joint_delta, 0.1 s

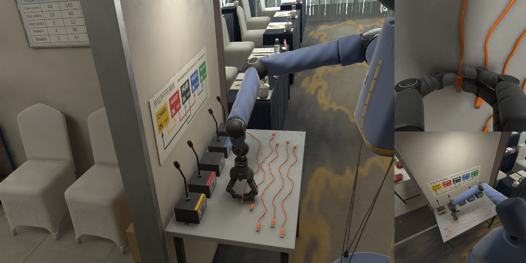R joints 80 13 -107 94 -67 -11 -8, 681 97 6, 0 8 -100, -100 4 1, 5, tips 0 -16 159, 15 9 161, -15 13 160. Torso joints 829. Base. Camera 531 1491 1085, 21 -87 -45, -98 -18 -10

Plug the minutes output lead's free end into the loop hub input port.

R505504505508494503509495t500518489i500485491m500485492 B500500500
